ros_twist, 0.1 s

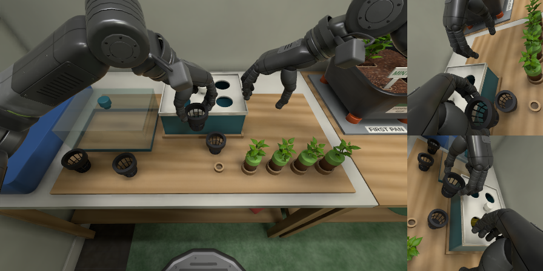R 496 -144 965, 0 0 -100, 46 89 0, 60, tips 16 9 124, 21 84 126, 4 84 125, -12 85 122, -28 87 109. L 466 17 955, -1 0 -100, -65 76 1, 50, tips 15 -14 124, 24 -80 125, 6 -80 125, -10 -40 60, -21 -40 54. Base. Head 0 41. Camera 170 -1 1244, 61 0 -79, 0 -100 0

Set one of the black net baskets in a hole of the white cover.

right_twist: {linear: {x: -0.149, y: -0.191, z: -0.023}, angular: {x: -0.01, y: -0.06, z: -0.70}}
right_gripper: {position: 0.061}
right_thumb: {thumb_x: 0.000, thumb_y: 0.000, thumb_z: 0.000}
right_index: {index_x: 0.000, index_y: 0.000, index_z: 0.000}
right_middle: {middle_x: 0.000, middle_y: 0.000, middle_z: 0.000}
right_ring: {ring_x: 0.000, ring_y: 0.000, ring_z: 0.000}
right_little: {little_x: 0.000, little_y: 0.000, little_z: 0.000}
left_twist: {linear: {x: 0.173, y: -0.137, z: 0.067}, angular: {x: 0.03, y: -0.01, z: 0.20}}
left_gripper: {position: 0.035}
left_thumb: {thumb_x: 0.000, thumb_y: 0.000, thumb_z: 0.000}
left_index: {index_x: 0.000, index_y: 0.000, index_z: 0.000}
left_middle: {middle_x: 0.000, middle_y: 0.000, middle_z: 0.000}
left_ring: {ring_x: 0.000, ring_y: 0.000, ring_z: 0.000}
left_little: {little_x: 0.000, little_y: 0.000, little_z: 0.000}
cmd_vel: {linear: {x: 0.000, y: 0.000}, angular: {z: 0.00}}
head: {pan: 0.00, tilt: 0.00}
